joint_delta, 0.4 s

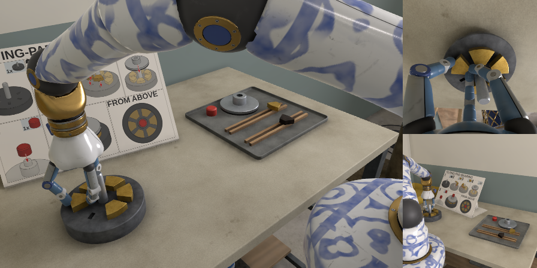R joints -54 61 -37 69 37 62 129, 543 332 50, 0 0 -100, -42 -91 0, 18, tips 0 -39 146, 5 2 147, -5 2 147. Torso joints 509. Base. Camera 27 452 479, 67 -52 -53, -62 -78 -3

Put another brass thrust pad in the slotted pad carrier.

R500500500500500500500516t500485500i504503500m496503500
